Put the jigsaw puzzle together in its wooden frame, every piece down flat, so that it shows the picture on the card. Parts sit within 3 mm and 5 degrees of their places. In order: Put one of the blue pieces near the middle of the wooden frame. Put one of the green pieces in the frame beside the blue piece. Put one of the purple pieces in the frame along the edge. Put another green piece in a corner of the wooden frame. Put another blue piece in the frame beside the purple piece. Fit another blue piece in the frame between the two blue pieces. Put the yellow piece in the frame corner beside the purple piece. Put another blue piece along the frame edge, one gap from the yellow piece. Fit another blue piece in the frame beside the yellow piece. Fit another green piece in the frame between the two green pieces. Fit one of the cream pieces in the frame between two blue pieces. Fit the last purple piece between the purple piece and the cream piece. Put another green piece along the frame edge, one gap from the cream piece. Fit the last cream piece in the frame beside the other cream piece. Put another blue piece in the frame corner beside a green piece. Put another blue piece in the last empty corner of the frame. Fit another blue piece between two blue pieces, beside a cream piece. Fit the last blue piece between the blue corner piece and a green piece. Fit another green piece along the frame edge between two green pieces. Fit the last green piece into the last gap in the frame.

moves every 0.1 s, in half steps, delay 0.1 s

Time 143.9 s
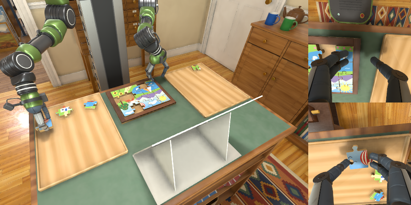C542 R402632368499600499444500583047t500468645i512532647m488532647e402564467 L517631454498600500590501543052t500535645i512466646m488466646e499564531

R577496524484388502500 L621504575500516500500
R581498523484382504500 L621506575500516498500
R583500523483378506500 L619508576500516498500
R583500523483378508500 L619508574500516498500
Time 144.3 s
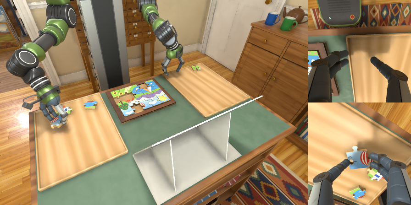C542 R413631372500600490408503538047t500468645i512532647m488532647e402564467 L536631466497600500594502535052t500535645i512466646m488466646e496564539

R583500525483378510500 L617512574500516498500
R583500525481378512500 L616512572500516496500
R583500525479378514500 L608514567500514496500
R583498525480380516500 L597514560500512498500
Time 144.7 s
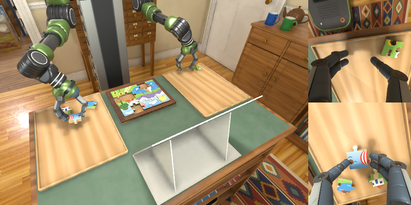C542 R430630377505598478411495455047t500468645i512532647m488532647e404564464 L560633481498600500597502524052t500535645i512466646m488466646e490563539

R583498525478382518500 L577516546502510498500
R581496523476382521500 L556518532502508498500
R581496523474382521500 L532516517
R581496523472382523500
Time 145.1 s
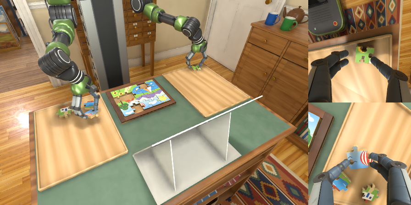C542 R444629382513595470466476409047t500468645i512532647m488532647e407563462 L573635489498600500598502518052t500535645i512466646m488466646e490564535

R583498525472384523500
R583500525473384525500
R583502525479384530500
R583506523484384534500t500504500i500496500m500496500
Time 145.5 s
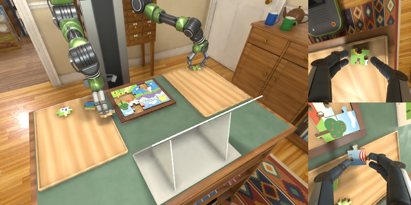C542 R459628387522592466538460416039t500473645i512528646m488528646e412563461 L573636490499600500598501518052t500535645i512466646m488466646e490564535

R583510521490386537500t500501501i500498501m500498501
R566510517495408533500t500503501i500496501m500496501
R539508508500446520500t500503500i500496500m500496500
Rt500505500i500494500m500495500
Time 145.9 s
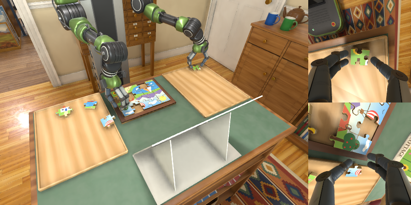C542 R471629390522594474584469456034t500475645i512526647m488525647e418561458 L573636490499600500598501518052t500535645i512466646m488466646e490564535

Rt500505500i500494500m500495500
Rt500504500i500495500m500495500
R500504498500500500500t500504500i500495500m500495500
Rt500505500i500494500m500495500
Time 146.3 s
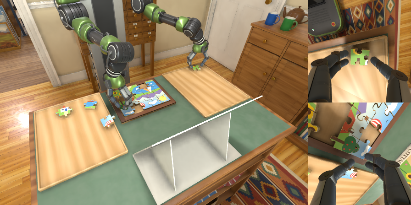C542 R473629391521595477589472464021t500480645i512519647m488519647e420561457 L573636490499600500598501518052t500535645i512466646m488466646e490564535

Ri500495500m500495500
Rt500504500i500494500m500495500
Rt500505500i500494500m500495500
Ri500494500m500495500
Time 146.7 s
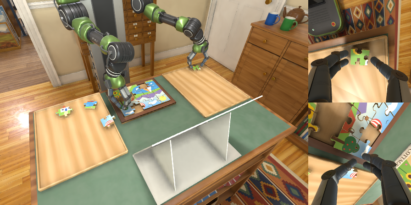C542 R473629391520595477589472464011t500485645i512513647m488514647e420561457 L573636490499600500598501518052t500535645i512466646m488466646e490564535

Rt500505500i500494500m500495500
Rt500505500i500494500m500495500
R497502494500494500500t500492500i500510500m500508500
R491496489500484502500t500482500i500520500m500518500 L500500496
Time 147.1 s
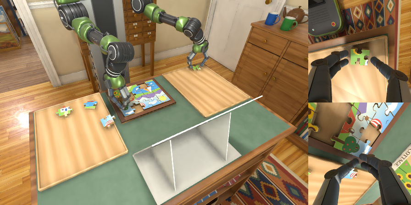C542 R473629391520595477589472464000t500490645i512507647m488509647e420561457 L573636490499600500598501518052t500535645i512466646m488466646e490564535

R480494478501466506500t500475500i500526500m500521500
R468500465505442512500t500476500i500523500m500524500 L500500496
R459508456510424515500i500517500
R452512451514416515500t500492500
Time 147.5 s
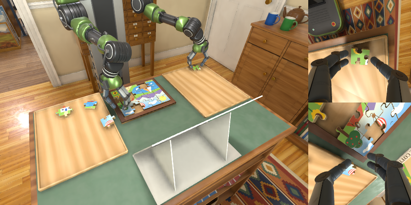C542 R470628388522596482595475482044t500468646i512530647m488528647e419561457 L573635490499600500598501518052t500535645i512466646m488466646e490564535

R453512453513416513500
R453510457513420509500i500502499
R462516464511432505500
R473528473508450501500
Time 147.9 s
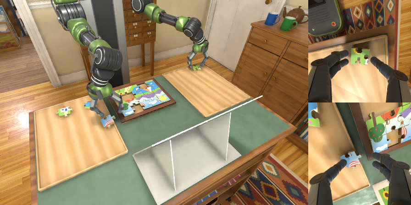C542 R460630380519598503592482535062t500460646i512539647m488539647e419560452 L573635489499600500598501518052t500535645i512466646m488466646e490564535

R484534484504470502500
R493526491502486500500
hold
hold
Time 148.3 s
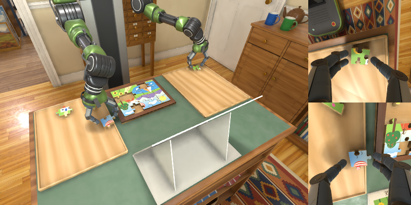C542 R458634377517598509584481550062t500460646i512539646m488539647e419559450 L573635490499600500598501518052t500535645i512466646m488466646e490564535

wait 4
L500502498
hold
hold
hold
R502510498500498502500
R502516500502498502500
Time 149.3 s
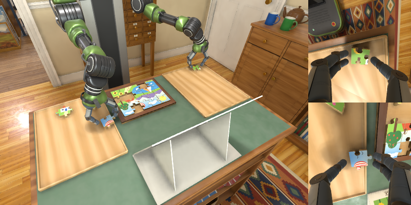C542 R457634377517598509584480551062t500460646i512539646m488539647e419559450 L573635490499600500598501518052t500535645i512466646m488466646e490564535

R504520500
R504520500t500503500i500496500m500497500
R504518500i500498500
R502514500t500503500i500497500m500497500
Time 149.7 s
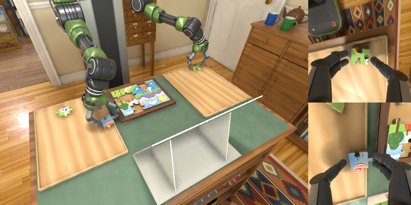C542 R458636378517598510584481551060t500461646i512538646m488538647e419559449 L573635490499600500598501518052t500535645i512466646m488466646e490564535

R502510498t500505500i500495500m500495500
Rt500505500m500495500
Rt500505500i500495500m500495500
Rt500501500i500499500m500499500
